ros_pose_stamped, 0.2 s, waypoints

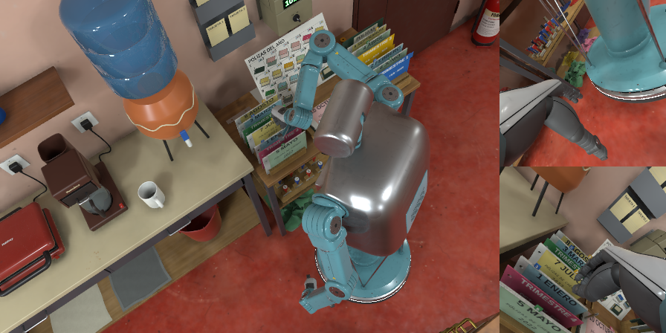R 447 -115 956, 14 -7 -99, 89 -44 16, 7, tips 15 36 124, 21 57 125, 4 57 125. L 104 322 406, -8 12 -99, -57 81 14, 96, tips 15 12 123, 21 -106 124, 4 -106 125. Base. Camera -131 630 2327, 37 -33 -87, -85 -51 -17
right_pose: {position: {x: 0.4470, y: -0.1146, z: 0.9555}, orientation: {x: 0.847, y: 0.526, z: 0.042, w: 0.067}}
right_gripper: {position: 0.0066}
right_thumb: {thumb_x: 0.0151, thumb_y: 0.0355, thumb_z: 0.1240}
right_index: {index_x: 0.0212, index_y: 0.0574, index_z: 0.1255}
right_middle: {middle_x: 0.0042, middle_y: 0.0569, middle_z: 0.1250}
left_pose: {position: {x: 0.1040, y: 0.3224, z: 0.4064}, orientation: {x: 0.298, y: -0.952, z: -0.068, w: 0.020}}
left_gripper: {position: 0.0960}
left_thumb: {thumb_x: 0.0152, thumb_y: 0.0120, thumb_z: 0.1231}
left_index: {index_x: 0.0212, index_y: -0.1056, index_z: 0.1242}
left_middle: {middle_x: 0.0041, middle_y: -0.1062, middle_z: 0.1253}
base: {forward: 0.0000, left: 0.0000, turn_left: 0.000}

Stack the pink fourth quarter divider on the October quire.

right_pose: {position: {x: 0.4393, y: -0.1000, z: 0.9340}, orientation: {x: 0.841, y: 0.523, z: 0.075, w: 0.119}}
right_gripper: {position: 0.0035}
right_thumb: {thumb_x: 0.0161, thumb_y: 0.0355, thumb_z: 0.1240}
right_index: {index_x: 0.0212, index_y: 0.0564, index_z: 0.1250}
right_middle: {middle_x: 0.0042, middle_y: 0.0580, middle_z: 0.1250}
left_pose: {position: {x: 0.1039, y: 0.3225, z: 0.4061}, orientation: {x: 0.299, y: -0.952, z: -0.066, w: 0.022}}
left_thumb: {thumb_x: 0.0151, thumb_y: 0.0119, thumb_z: 0.1231}
base: {forward: 0.0001, left: -0.0001, turn_left: 0.000}
